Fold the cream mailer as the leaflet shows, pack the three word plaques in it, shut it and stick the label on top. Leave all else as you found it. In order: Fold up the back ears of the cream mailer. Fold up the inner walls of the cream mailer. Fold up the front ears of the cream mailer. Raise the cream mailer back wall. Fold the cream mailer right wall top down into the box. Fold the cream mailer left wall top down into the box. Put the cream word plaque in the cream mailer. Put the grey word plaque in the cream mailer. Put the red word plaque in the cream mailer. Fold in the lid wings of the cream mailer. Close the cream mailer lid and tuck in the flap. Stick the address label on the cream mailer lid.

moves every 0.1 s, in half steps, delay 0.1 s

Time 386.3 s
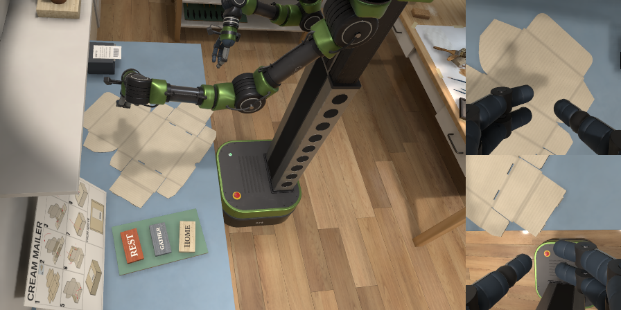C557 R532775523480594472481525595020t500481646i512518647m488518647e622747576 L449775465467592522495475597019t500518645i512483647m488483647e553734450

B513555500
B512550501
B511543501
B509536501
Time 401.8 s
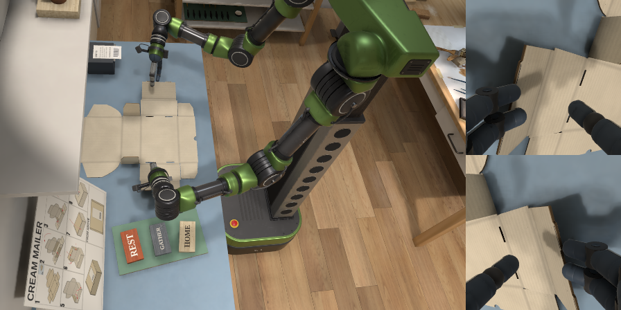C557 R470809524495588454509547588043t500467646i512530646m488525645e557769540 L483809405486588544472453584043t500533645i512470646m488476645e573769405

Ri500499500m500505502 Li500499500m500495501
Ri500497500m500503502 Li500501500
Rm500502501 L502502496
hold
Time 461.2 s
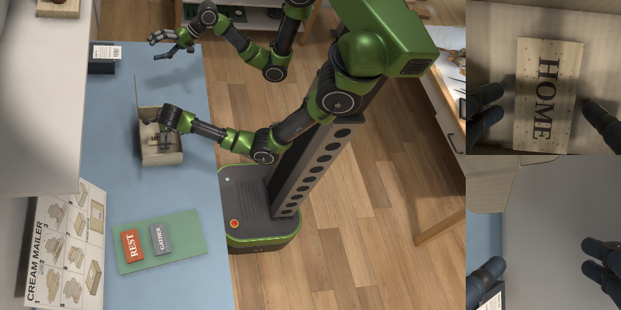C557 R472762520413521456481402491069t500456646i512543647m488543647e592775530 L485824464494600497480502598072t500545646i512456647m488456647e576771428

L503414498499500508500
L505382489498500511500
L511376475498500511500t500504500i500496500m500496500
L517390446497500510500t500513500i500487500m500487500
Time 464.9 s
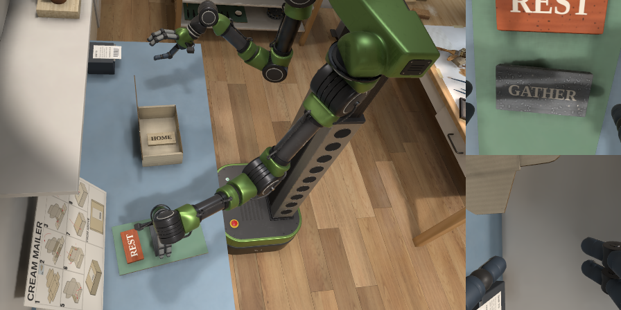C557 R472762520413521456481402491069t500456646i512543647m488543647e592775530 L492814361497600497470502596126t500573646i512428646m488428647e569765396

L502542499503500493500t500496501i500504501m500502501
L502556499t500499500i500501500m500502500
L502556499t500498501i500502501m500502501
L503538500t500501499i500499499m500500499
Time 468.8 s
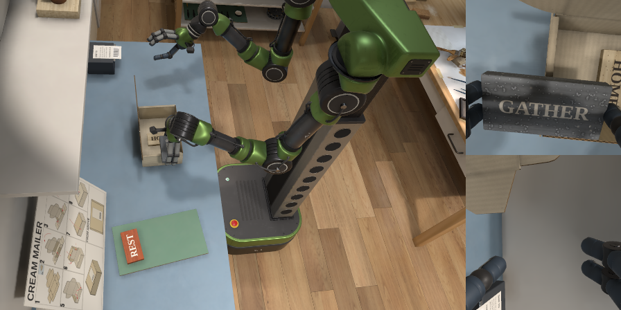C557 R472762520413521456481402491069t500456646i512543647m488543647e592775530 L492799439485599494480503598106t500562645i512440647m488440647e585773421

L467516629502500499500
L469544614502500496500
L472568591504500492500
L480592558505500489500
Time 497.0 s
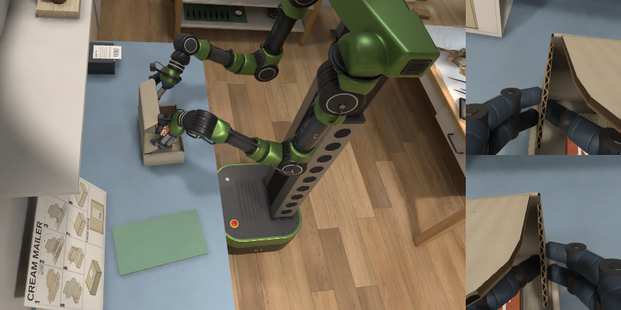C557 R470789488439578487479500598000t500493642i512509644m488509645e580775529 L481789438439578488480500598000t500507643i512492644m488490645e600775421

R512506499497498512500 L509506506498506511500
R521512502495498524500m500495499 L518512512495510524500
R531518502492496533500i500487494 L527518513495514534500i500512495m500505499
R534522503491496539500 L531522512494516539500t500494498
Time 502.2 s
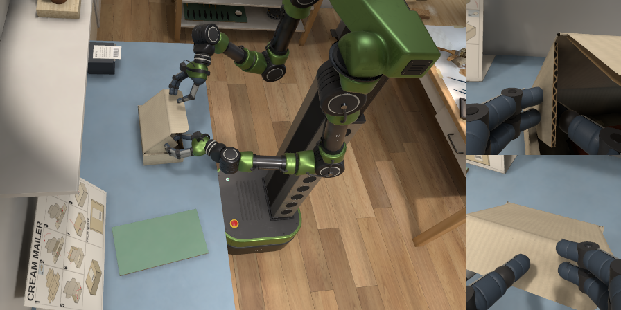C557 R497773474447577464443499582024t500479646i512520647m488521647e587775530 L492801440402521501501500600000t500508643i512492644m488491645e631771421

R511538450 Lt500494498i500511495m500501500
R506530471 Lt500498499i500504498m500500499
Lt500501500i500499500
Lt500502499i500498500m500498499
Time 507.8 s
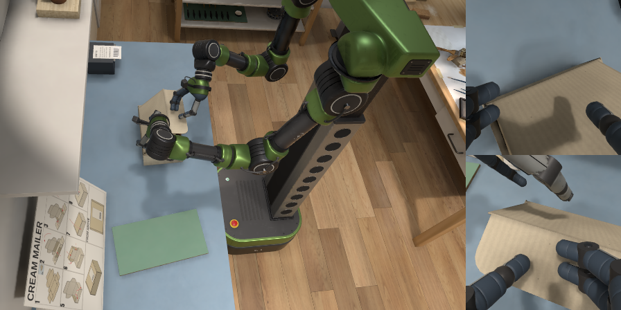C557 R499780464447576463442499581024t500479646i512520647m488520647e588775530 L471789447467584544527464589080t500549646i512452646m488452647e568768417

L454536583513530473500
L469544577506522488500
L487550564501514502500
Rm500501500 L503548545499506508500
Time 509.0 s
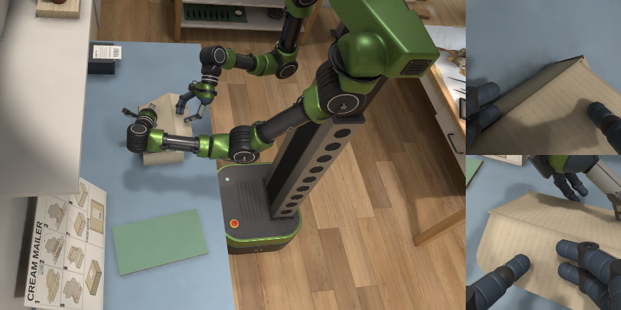C557 R504787466443571459441500581024t500479646i512520647m488520646e601774536 L466805468483582554540456580081t500549645i512452646m488452647e555761422

R501532502474500536500 Lm500501500
R496530501472500537500
R493528500471500538500m500501501
R490524500471500538500 Lm500502500
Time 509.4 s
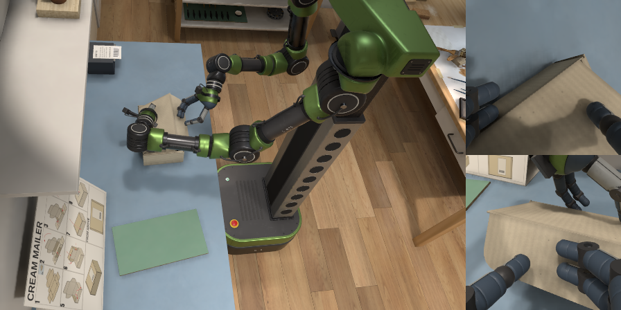C557 R505792466432554450441500581023t500479646i512520647m488519646e612772540 L466805468483582554541456580081t500549646i512452646m488451646e555761422

R489522498472502537500
R487520499472502537500m500502501
R486520498474502536500
R489514498480500527500m500503501 Lm500503500
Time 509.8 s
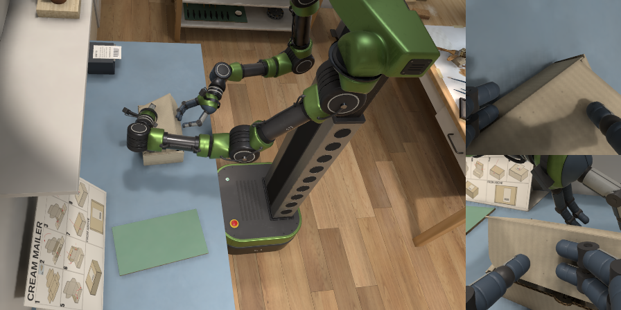C557 R503795466423532444441500581023t500479646i512520647m488518646e616770541 L466805468483582554541456580080t500549646i512452646m488451646e555761422

Rm500504502
R494502499m500505502
Ri500501500
Rm500506502
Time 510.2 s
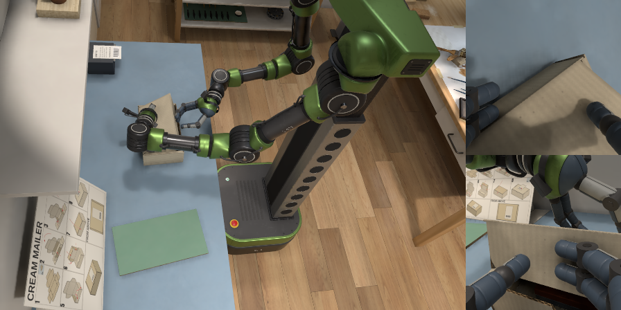C557 R502797466420518442441500581022t500479646i512519646m488517646e616771540 L466805468483582554541456580080t500549646i512452646m488451646e555761422

hold
R499500498500500503500i500502500m500507502 Lm500503501
R503510498496500505500m500508502 L500506500
R506522498494502509500i500502501 L500512500
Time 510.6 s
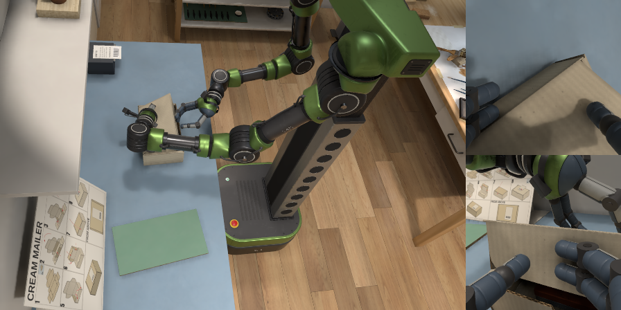C557 R502797466420517442441500581022t500479646i512519646m488517646e616771540 L466805468483582554541456580080t500549646i512452646m488451647e555761422

R510532500493502510500i500501501m500508503 L501520502m500503500
R510536500491502511500i500499500m500508502 L503524500
R510536500491500511500 L503526500
R510534500491500511500 L503526500
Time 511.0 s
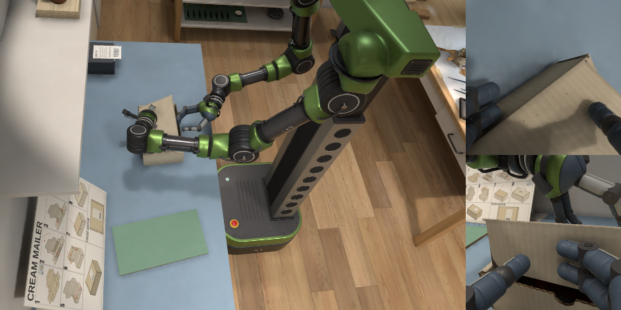C557 R504802466419511443442500582024t500479646i512520647m488520647e616770541 L466808468482582554541456580081t500551645i512452646m488453647e554761422

R507524500 L504522502t500497500
R503512500 Lt500496500
Lt500495501m500501500
Rm500505502 Lt500494501m500499500
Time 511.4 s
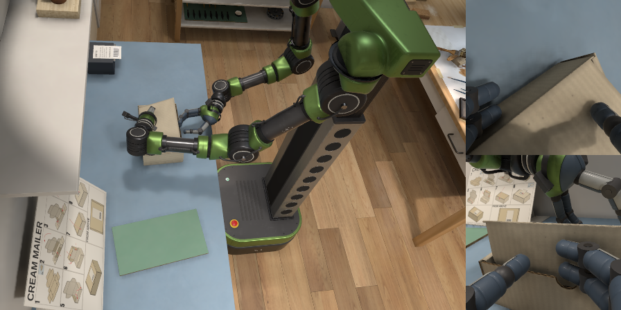C557 R505806466418506442442500582024t500479646i512520647m488521647e615771540 L465810467483582555541455580083t500553645i512452646m488454647e553760422

Lt500493501
hold
R500496500 L504510502t500492501
R518492502m500505501 L503512500t500492501
R535488511 L500516500t500491501
R534478530507500490500m500504501 L498518501
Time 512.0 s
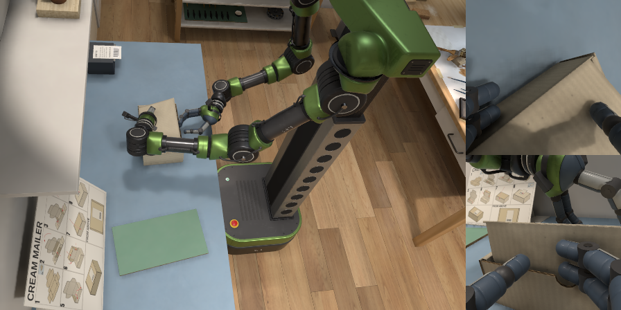C557 R506806466418506443442500582024t500479646i512520647m488521647e616770541 L465810468483581555541455579083t500552645i512452646m488453647e553760422

R520470552515504479500m500499500 L497518500t500490501
R503462572521506468500m500496499 L497518500
R492460582526508464500i500501500 L496516498
R483464586529510465500 L493518497t500491500
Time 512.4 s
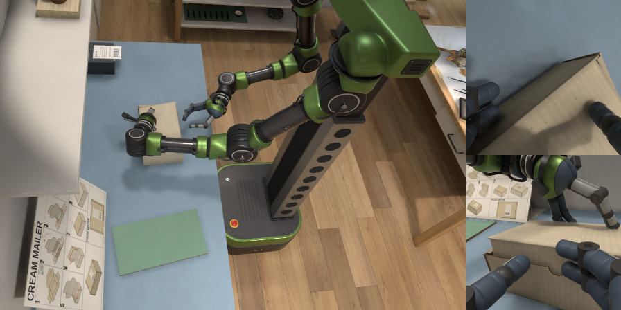C557 R510802473419516444443500582025t500479646i512520647m488523648e624768540 L465812468483582555541455579081t500550646i512452646m488452647e552760422

R474470583531510471500 L490512497t500495501i500495500m500495500
R456486576533510488500 L486486495t500505501i500487500m500486500
R437500567535508507500 L484456492t500517502i500481501m500479500
R424510562538506522500 L490418483498500501500t500517501m500485500
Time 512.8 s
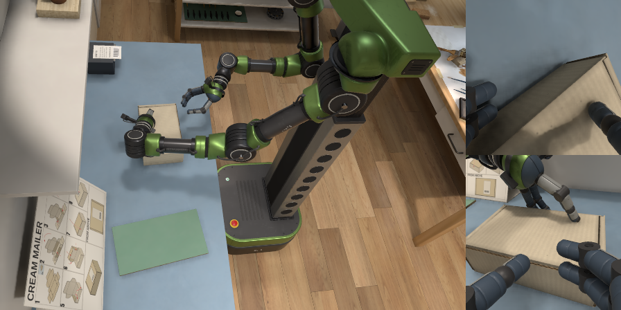C557 R506798486421537452447496585025t500479646i512521647m488521647e626767533 L464813467483582555541455580088t500552646i512447647m488447647e551759422

R421514562538504529500 L505398472498500501500t500515499i500490500m500490500
R421512564541502530500 L527412469492494496500t500507498
R422510566541500530500 L542440470484484492500m500498500
R423510568543500526500 L555470473477476485500
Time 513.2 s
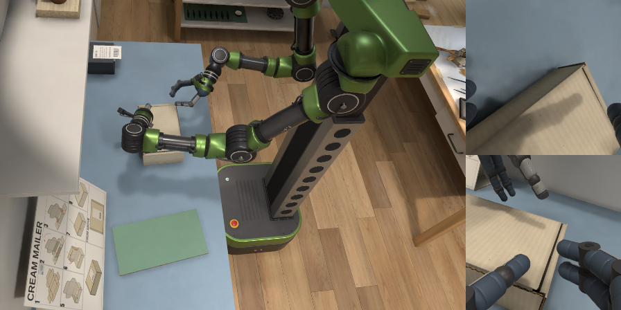C557 R493800496415536461451472583025t500479646i512521647m488521647e619770529 L463800464483583553540456581124t500570646i512430647m488430647e553760421

R423508571543500526500 L561490478473472483500
R423508575544500523500 L562498480470470482500
R426506578545498522500 L563500482470470482500
R428504581547498521500 L563500482470470482500
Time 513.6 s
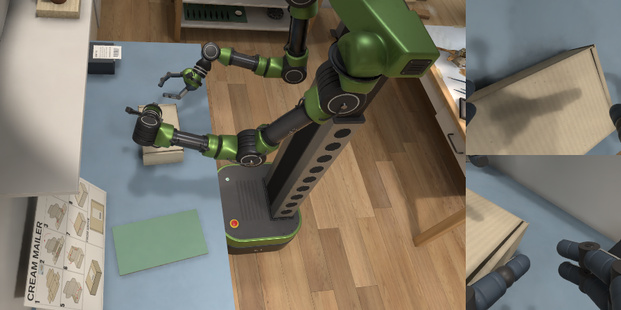C557 R481801507410531469456447573025t500479646i512521647m488521647e609773528 L472797459484591539525466591125t500571646i512430647m488429647e562765421

R432502583547498521500 L565502480470470482500
R434502587547496518500 L564502479470470482500
R438502592548496515500 L565504480470470482500
R440500595548496512500 L562502480470470482500
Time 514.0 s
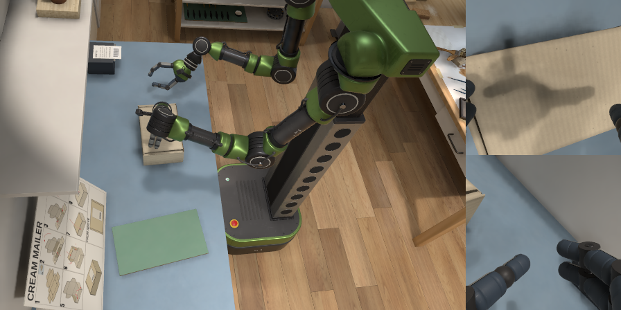C557 R469802521407528475462426556025t500479646i512521647m488521647e599774528 L482798456487597521507480598125t500571646i512430647m488429647e571769423

R442498598549496509500 L562504480470470482500
R445496601549496509500 L562504480470470482500
R447494605549496507500 L560502481470470482500
R452494608551496505500 L545502487478478486500
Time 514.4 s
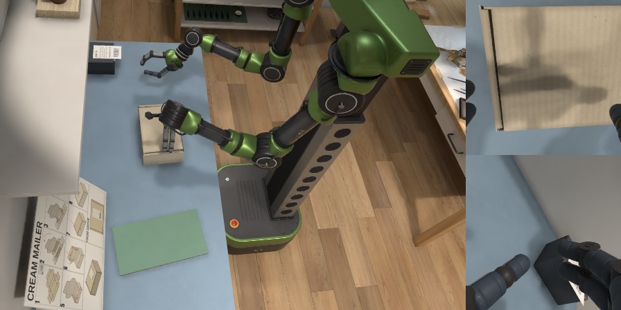C557 R460802536406528479466412534025t500479646i512521647m488521647e589775530 L491798452495600503489496599125t500571646i512430647m488429647e577771424

R456494610551496503500
R456500606547496501500
R451508592540496498500
R436536561528498497500
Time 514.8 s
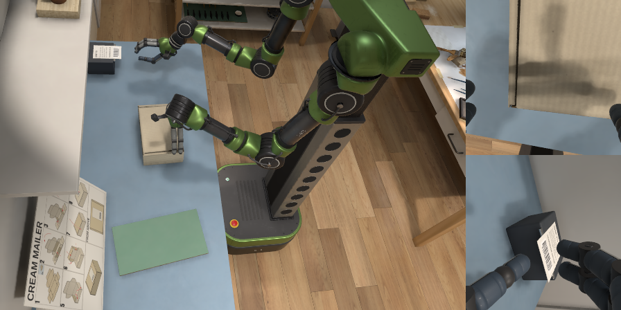C557 R452801553406531484467406508025t500479646i512521647m488521647e580775534 L497799450501600493480507598125t500571646i512430647m488429647e580772425

R427560528516498498500
R440556506
R465534496
hold
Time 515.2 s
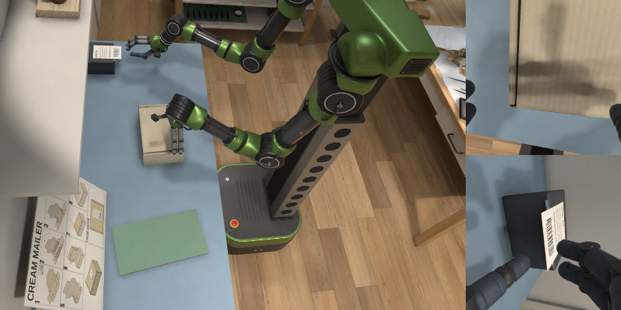C557 R442809561407534487466406496025t500479646i512521647m488521647e569773538 L497799450501600493480507598125t500571646i512430647m488429647e580772425

R500502497
hold
hold
hold
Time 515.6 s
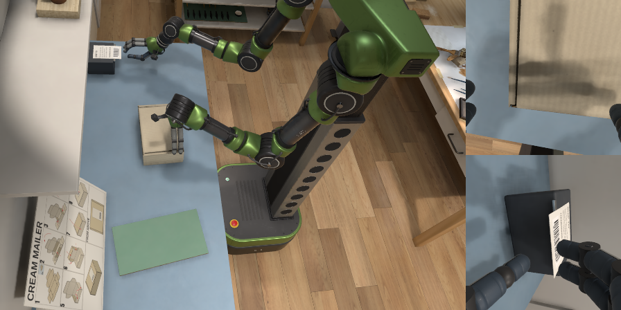C557 R440811561407534487466406495025t500479646i512521647m488521647e568772538 L497799450501600493480507598125t500571646i512430647m488429647e580772425

hold
R502496499
hold
hold
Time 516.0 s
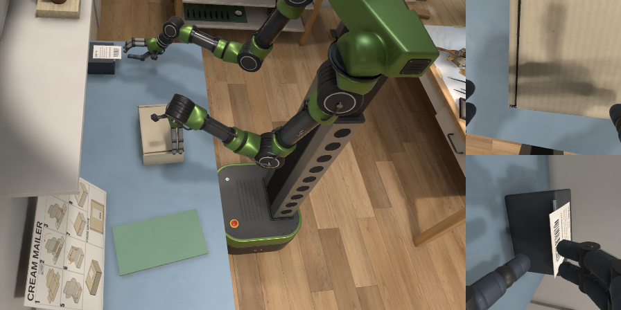C557 R440811561407534487466406496025t500479646i512521647m488521647e568772538 L497799450501600493480507598125t500571646i512430647m488429647e580772425

hold
hold
R482498496t500502500i500499500m500498500 L503522498
R463496492500502500500t500505498i500496499m500495498 L503542498
R451496491t500501500i500499500m500498500 L503550498
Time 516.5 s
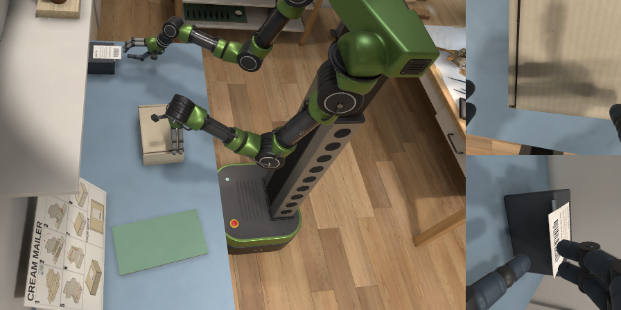C557 R439811561407534487466406496023t500480645i512520647m488520647e567772538 L497800450501600493480507598125t500571646i512430647m488429647e580772425

R453498489t500504499i500496499m500496499 L502544499
R468498493t500500501i500498501m500499501 L502526499
Rt500502500i500498500m500498500
Rt500499500m500501500 L503506498
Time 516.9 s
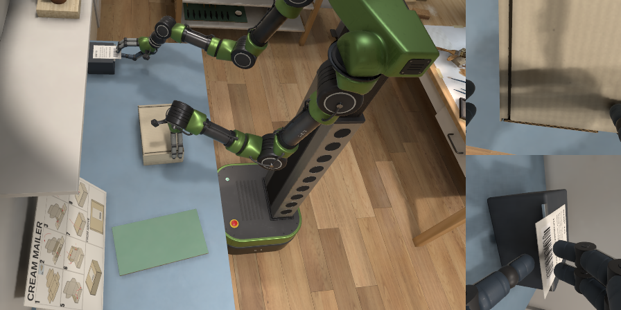C557 R432810560407534488466406496017t500483645i512517646m488517647e561770539 L497806450501600493480507598125t500571646i512430647m488429647e582772424

Rt500503500i500496500m500496500
Rt500504500i500496500m500495500
Ri500496500
Rt500504500i500495500m500495500
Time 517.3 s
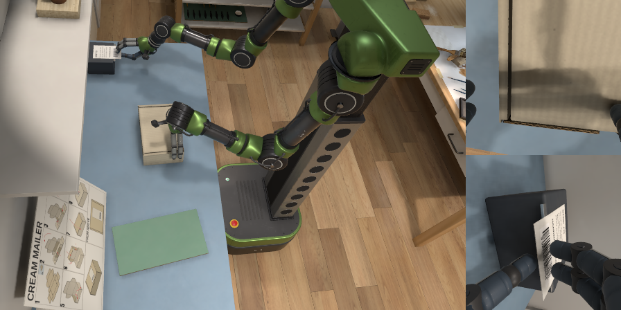C557 R431810560407534488466406496011t500486645i512514646m488513647e560770540 L497807450501600494480506598125t500572645i512430647m488429647e583773424

Rt500504500i500495500m500495500
Rt500504500i500495500m500495500
Rt500504500i500495500m500495500
Rt500504500i500495500m500496500
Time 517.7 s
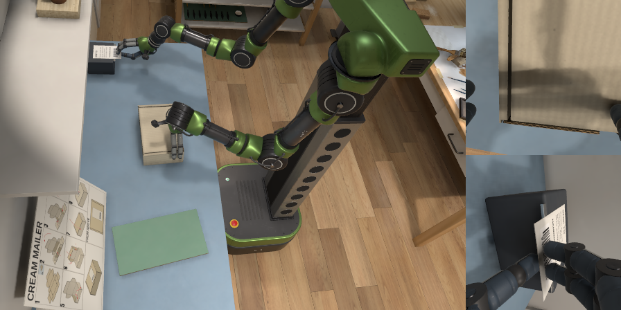C557 R431810560407534488466406496001t500490645i512508647m488508647e560770540 L497807450501600494480506598125t500572645i512430647m488429647e583773424

Rt500504500i500499500m500500499
Rt500503498i500497498m500496498
Rt500507497i500494497m500493497
Rt500509495i500491496m500490496
R502498499
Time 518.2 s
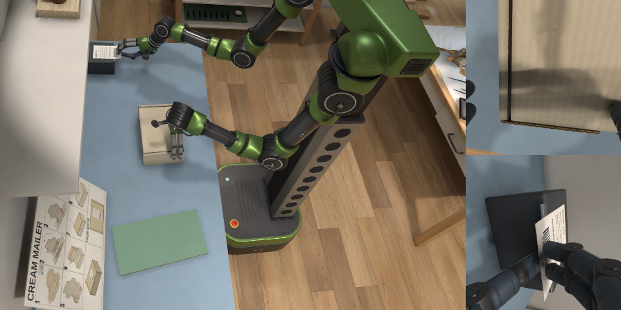C557 R431810560407534488466406496000t500491645i512507647m488508647e560770540 L497807450501600494480506598125t500572645i512430647m488429647e583773424

Rt500509495
Rt500509496
hold
hold
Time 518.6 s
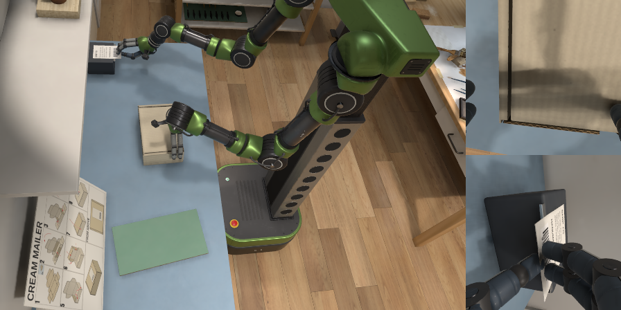C557 R431810560407534488466406496000t500492644i512507646m488507647e560770540 L497807450501600494480506598125t500572645i512430647m488429647e583773424

hold
R503480498 L491470484t500499501
R503460498 L476444470
R502436499 L451436446
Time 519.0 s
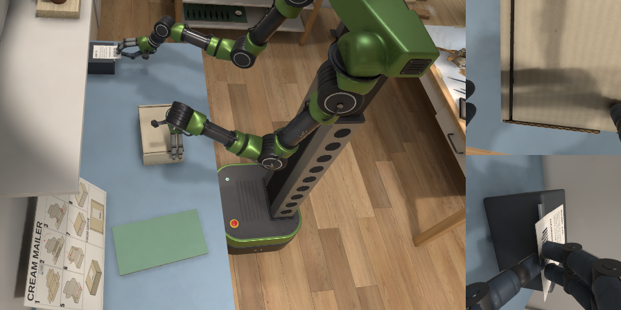C557 R431809560407534488466406496000t500493644i512506646m488507646e560770540 L496805449501600493480507598125t500572646i512430647m488429647e582773424

R504418499 L434446429
R504406499 L424460414t500500499
R504406492 L421468414
R506424464 L440478434
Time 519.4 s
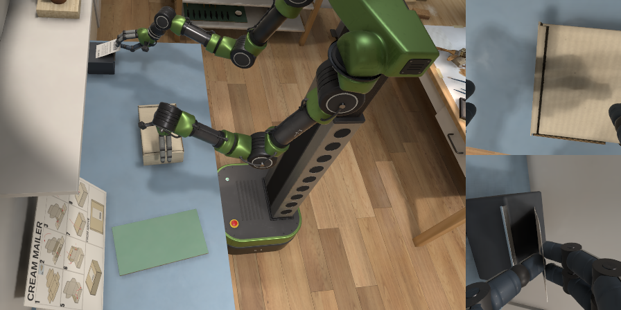C557 R432797560407534488466406496000t500493644i512506646m488506646e560770540 L486797439501600493480507598124t500571646i512430647m488429647e572770423

R510448429500498500500 L466486463500500500500t500501500
R516470395
R523484375501498502500
R531490365501496502500 L503498498
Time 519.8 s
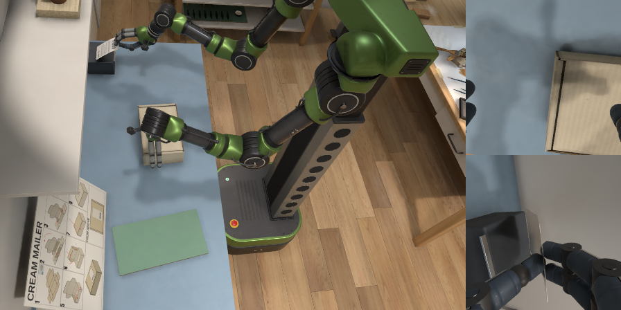C557 R433789549407535487466406496000t500493644i512506646m488506646e561771537 L480795433502600493480507598125t500572645i512430647m488429647e564766420

R538494362
R544496362
R551498365
R559496369498496501500t500507497i500492496
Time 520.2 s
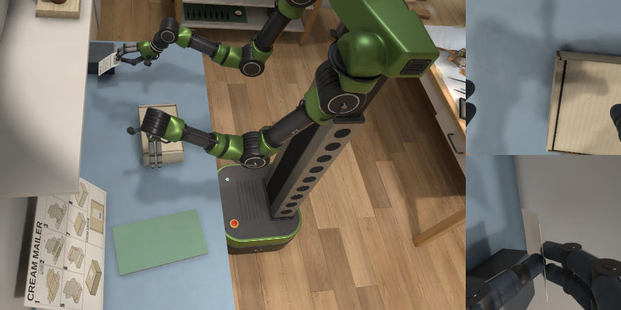C557 R438788527407534487466406495000t500493644i512506646m488506646e567773532 L480795432501600493480507598125t500572646i512430647m488429647e564766420

R568496372
R576496376500496500500
R581496380500496500500
R585496385500496500500
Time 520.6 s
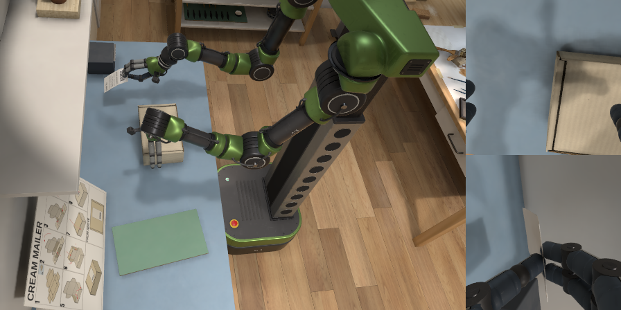C557 R448788507407534485466406494000t500493644i512506646m488506646e575774529 L480795432501600493480507598125t500572646i512430647m488429647e564766420

R591496390
R598496397500496500500
R608496403
R613498411498496501500
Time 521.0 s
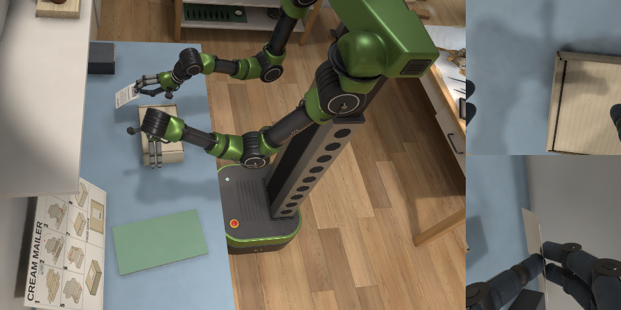C557 R462788489408535484466406494000t500493644i512506646m488506646e584775529 L480795432501600493480507598125t500572646i512430647m488429647e564766420

R619496419498496501500
R622496427498496501500
R619496436500496500500
R589498456500496500500
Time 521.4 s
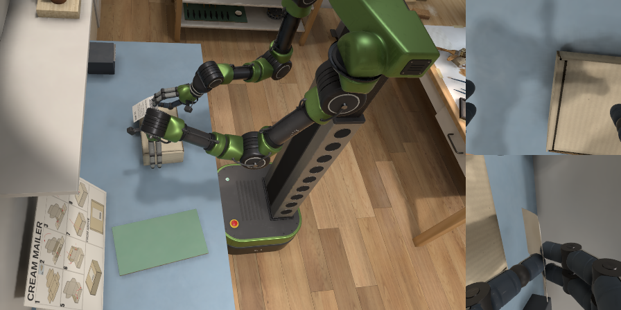C557 R480787476408534482467406493000t500493644i512506646m488506646e592775533 L480795432501600493480507598125t500572646i512430647m488429647e564766420

R552498477
hold
hold
hold
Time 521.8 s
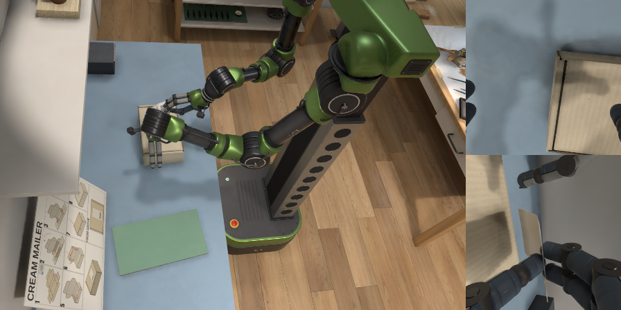C557 R489787472408534481467406493000t500493644i512506646m488506646e596775537 L480795432501600493480507598125t500572646i512430647m488429647e564766420

hold
hold
hold
hold
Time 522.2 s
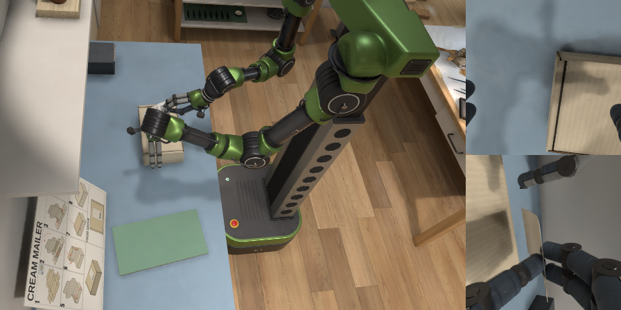C557 R489787472408534481467406493000t500493644i512506646m488506646e596775537 L480795432501600493480507598125t500572646i512430647m488429647e564766420

L503498500
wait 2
R503518500
R504538499 L502498506
R507556500501500492500 L496502535
R511558502504500485500t500505498i500494497m500493497 L487508571
